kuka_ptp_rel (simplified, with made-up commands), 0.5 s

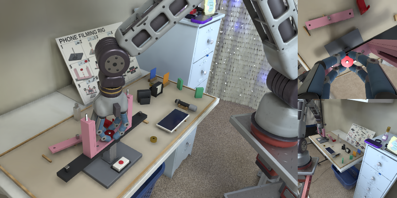R joints 3 34 99 -6 46 168, 855 -54 950, 2 -8 -100, -98 -22 0, 5, tips 19 -11 146, 18 10 146, -18 11 146, -18 -11 145. Torso joints 420. Base. Camera 940 519 1429, -28 -80 -52, -96 28 7

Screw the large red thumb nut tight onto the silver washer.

PTP_REL {A1 0.29, A2 -0.69, A3 1.25, A4 0.75, A5 -2.09, A6 -21.04}
GRIP(6.5)
SET_thumb({thumb_x 0.8, thumb_y -4.9, thumb_z 1.6})
SET_index({index_x -1.0, index_y 8.1, index_z 3.0})
SET_middle({middle_x -1.0, middle_y 9.6, middle_z 3.6})
SET_ring({ring_x -1.0, ring_y -8.6, ring_z 3.3})
